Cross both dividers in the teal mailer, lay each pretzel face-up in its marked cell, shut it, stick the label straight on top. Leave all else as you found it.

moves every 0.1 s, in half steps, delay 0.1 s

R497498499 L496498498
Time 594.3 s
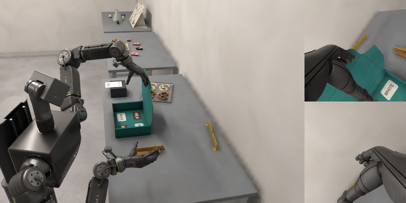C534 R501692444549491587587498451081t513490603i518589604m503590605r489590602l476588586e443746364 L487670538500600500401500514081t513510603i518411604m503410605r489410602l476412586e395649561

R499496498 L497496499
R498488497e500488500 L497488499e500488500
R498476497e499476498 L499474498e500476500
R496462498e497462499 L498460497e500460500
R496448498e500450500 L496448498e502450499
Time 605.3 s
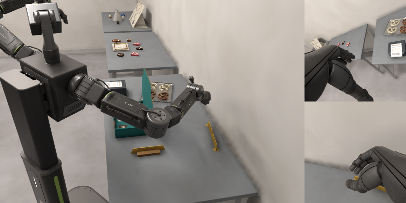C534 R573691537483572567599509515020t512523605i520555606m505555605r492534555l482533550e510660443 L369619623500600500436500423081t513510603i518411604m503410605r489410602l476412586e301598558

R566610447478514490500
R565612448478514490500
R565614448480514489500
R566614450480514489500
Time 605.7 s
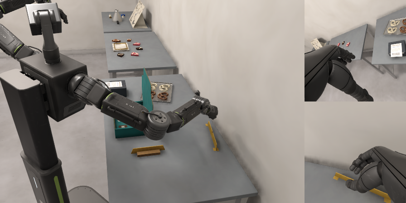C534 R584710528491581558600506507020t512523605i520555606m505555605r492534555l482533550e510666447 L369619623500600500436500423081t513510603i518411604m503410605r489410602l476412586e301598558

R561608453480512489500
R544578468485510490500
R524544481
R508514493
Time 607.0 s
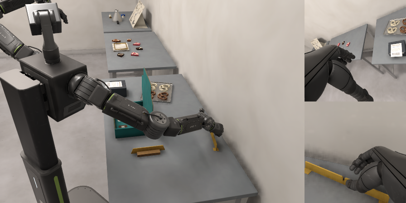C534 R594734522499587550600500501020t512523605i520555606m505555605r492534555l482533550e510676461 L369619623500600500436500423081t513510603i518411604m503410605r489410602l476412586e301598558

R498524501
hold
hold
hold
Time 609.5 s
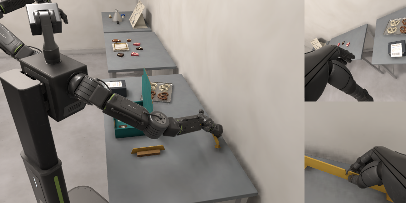C534 R594733523500587550600500501000t512533604i520543605m505544605r492534550l483533546e510676461 L369619623500600500436500423081t513510603i518411604m503410605r489410602l476412586e301598558

Rt502514495i498492497m500494497r500501498l500500498
Rt502511496i499493497m499496498
Rl500501499
Rr500501499l500501499
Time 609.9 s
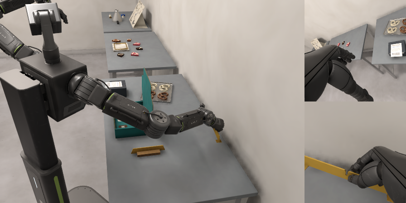C534 R594726523499587550600500501000t512533604i520543606m506544605r492535548l482533544e511673458 L369619623500600500436500423081t513510603i518411604m503410605r489410602l476412586e301598558

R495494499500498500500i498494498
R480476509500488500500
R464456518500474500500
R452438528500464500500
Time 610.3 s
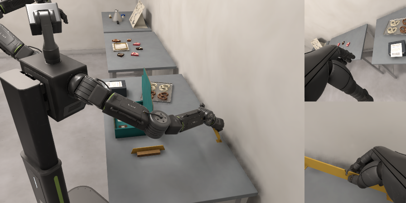C534 R593725523499587550600500503000t512533604i520543606m505544605r492535547l482534543e511673457 L369619623500600500436500423081t513510603i518411604m503410605r489410602l476412586e301598558

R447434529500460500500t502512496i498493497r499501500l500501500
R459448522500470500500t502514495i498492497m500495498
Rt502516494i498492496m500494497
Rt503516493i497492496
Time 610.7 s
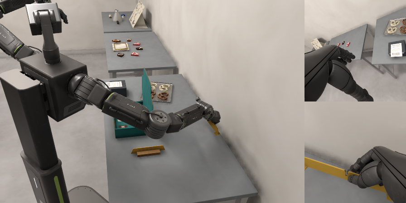C534 R586716528489587548598500522000t512533604i520543606m505544605r491536547l482535543e511669452 L369619623500600500436500423081t513510603i518411604m503410605r489410602l476412586e301598558

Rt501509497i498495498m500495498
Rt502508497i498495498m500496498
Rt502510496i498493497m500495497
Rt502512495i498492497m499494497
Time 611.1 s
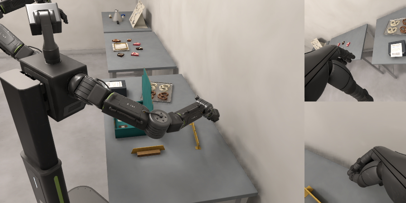C534 R585714528488587548597500525000t512537603i520541605m505543604r491536547l481535543e511668452 L369619623500600500436500423081t513510603i518411604m503410605r489410602l476412586e301598558

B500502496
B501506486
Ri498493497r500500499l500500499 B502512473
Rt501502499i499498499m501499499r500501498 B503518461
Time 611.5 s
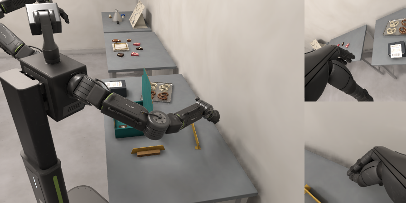C534 R585714524489587548598500522000t512538603i520540605m504542604r491536547l481535543e510668451 L372619624500600500434500425081t513510603i518411604m503410605r489410602l476412586e301598560

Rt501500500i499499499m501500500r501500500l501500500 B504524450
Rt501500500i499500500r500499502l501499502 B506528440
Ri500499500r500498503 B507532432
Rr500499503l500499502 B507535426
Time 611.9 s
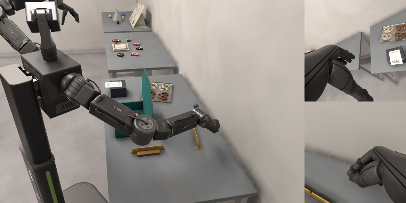C534 R581714503496587549600500507000t512536603i520542605m505543605r492536548l482535543e497668442 L385619634500600500424500436081t513510603i518411604m503410605r489410602l476412586e306598579

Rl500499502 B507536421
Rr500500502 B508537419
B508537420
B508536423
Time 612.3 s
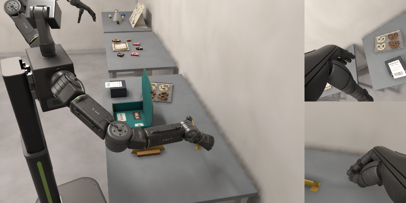C534 R569714472508587549599500484000t512536603i520541605m505543605r492535550l482534546e474669432 L408619644500600500411500455081t513510603i518411604m503410605r489410602l476412586e318598608

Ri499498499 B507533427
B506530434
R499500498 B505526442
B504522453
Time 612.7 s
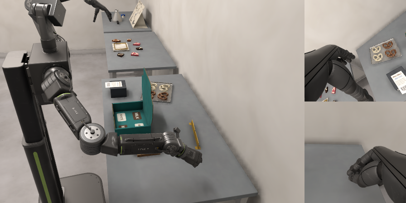C534 R553714447517587546594500465000t512536603i520541605m505543605r492535551l482534546e451669427 L430619649500600500404500474081t513510603i518411604m503410605r489410602l476412586e335598632

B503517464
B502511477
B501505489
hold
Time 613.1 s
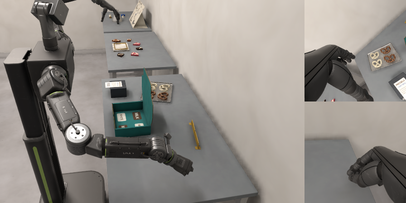C534 R543714437522587544590500456000t512536603i520541605m505543605r492535551l482534546e438668426 L440619649500600500402500483081t513510603i518411604m503410605r489410602l476412586e346598643

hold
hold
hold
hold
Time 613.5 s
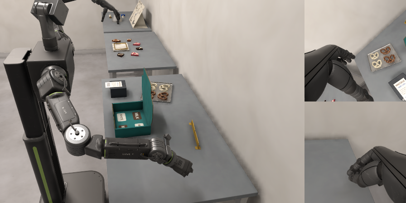C534 R543714436522587545590500456000t512536603i520541605m505543605r492535551l482534546e438668426 L440619648500600500401500483081t513510603i518411604m503410605r489410602l476412586e346598643

R473490521502488508500
R449484539504476519500
R428478559506466526500
R419474568507462528500
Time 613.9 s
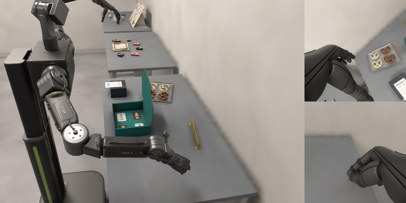C534 R539713440514587547592505462000t512536603i520541605m505543605r492535551l482534546e437667425 L441619649500600500401500483081t513510603i518411604m503410605r489410602l476412586e347598643

R416470579507460531500
R415468589507460531500
R416464598507460531500
R415464605506462529500
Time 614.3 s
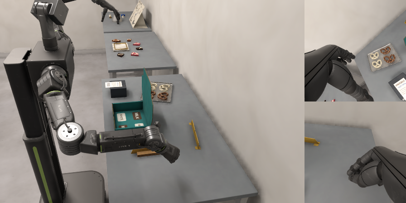C534 R525709453490586550596522483000t512536603i520541605m505543605r492535551l482534546e433664422 L440619649500600500401500483081t513510603i518411604m503410605r489410602l476412586e347598643

R419464610503466526500
R420466616501468522500
R425468621501472518500
R427470624501476513500
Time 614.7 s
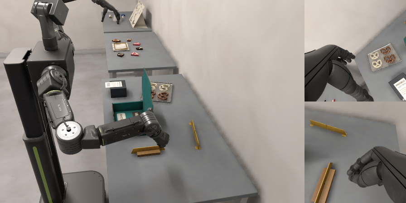C534 R512703470469583547594535501000t512536603i520541605m505543605r492535551l482534546e433662421 L440619649500600500401500483081t513510603i518411604m503410605r489410602l476412586e347598643

R430474626502480508500
R433478627502484503500e520510514
R434486629502486499500
R435492631501490495500
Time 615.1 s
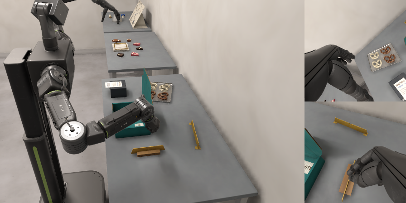C534 R501700490461581543592539511000t512536603i520541605m505543605r492535551l482534546e436663423 L441619649500600500401500483081t513510603i518411604m503410605r489410602l476412586e347598643

R439500633501492490500
R441506632502496487500
R442516631503498482500
R444524630504500479500e539544551
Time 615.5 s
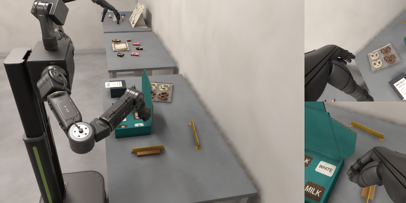C534 R492700512463583542593534514000t512536603i520541605m505543605r492535551l482534546e441668428 L440619649500600500401500483081t513510603i518411604m503410605r489410602l476412586e347598643

R447538628505502476500e539546558
R448548625505502474500e535556568
R451558622506504471500
R452566616508504470500
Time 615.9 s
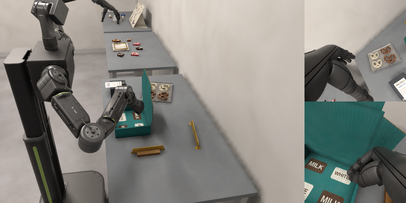C534 R484707532475587543597521514000t512536603i520541605m505543605r492535551l482534546e447676437 L440619649500600500401500483081t513510603i518411604m503410605r489410602l476412586e347598643

R455574610508504470500
R457576601508504470500
R470558571506502478500
R481534539
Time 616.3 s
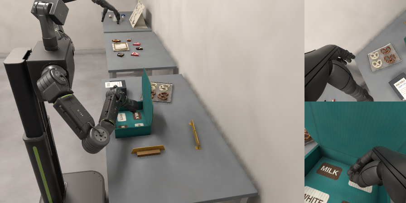C534 R477718550490588547599504513000t512536603i520541605m505543605r492535551l482534546e448690450 L440619649500600500401500483081t513510603i518411604m503410605r489410602l476412586e347598643

hold
hold
hold
hold
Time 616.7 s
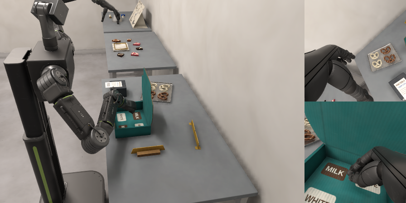C534 R476721554493587548599501513000t512536603i520541605m505543605r492535551l482534546e446695455 L440619649500600500401500483081t513510603i518411604m503410605r489410602l476412586e347598643

hold
hold
R501500495
hold
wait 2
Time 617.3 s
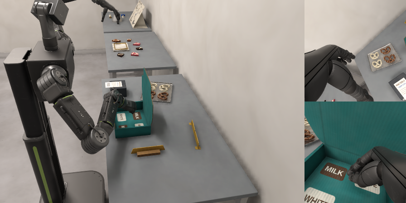C534 R476721553493587548599501513000t512536603i520541605m505543605r492535551l482534546e446695454 L440619649500600500401500483081t513510603i518411604m503410605r489410602l476412586e347598643

hold
R509488456502504499500e493478460
R519480414502506499500t501498500i500502500m500502500r500499501l501500501e482454422
R530472381503510501500t500492501i501509501m500508501r500500502l501499502e471434394
R537470369503510501500t500488501i500513501m500512501r500501503l501499503e463422389
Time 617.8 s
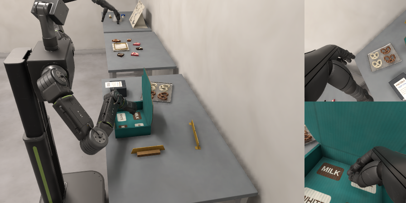C534 R478720548494587549599501511000t512536603i520542605m505544605r492535551l482534546e445692449 L440619649500600500401500483081t513510603i518411604m503410605r489410602l476412586e347598643

R543468368503512501500t500489501i500512500r500500503e457416395
R550468371504512500500m500506500e456412405
R558470378504514500500l500500501
R570472385504514500500r500499501
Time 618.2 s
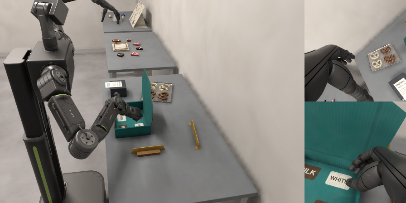C534 R485715528497586550600501505018t512524605i520554605m505555606r492535554l483533549e438679432 L440619649500600500401500483081t513510603i518411604m503410605r489410602l476412586e347598643

R586472397503514501500l500500501
R598472410503514501500
R614474433502514499500
R624478455502512499500
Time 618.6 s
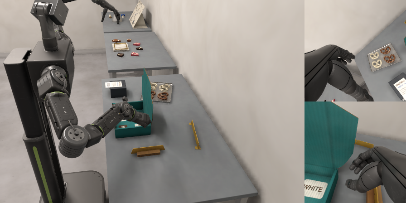C534 R498711510500585552600501498020t513523605i520556605m505556605r492534555l482532550e434668424 L440619649500600500401500483081t513510603i518411604m503410605r489410602l476412586e347598643

R631480479499510498500
R633484498499508498500
R633484517496508498500e581520575
R632486532e585516587
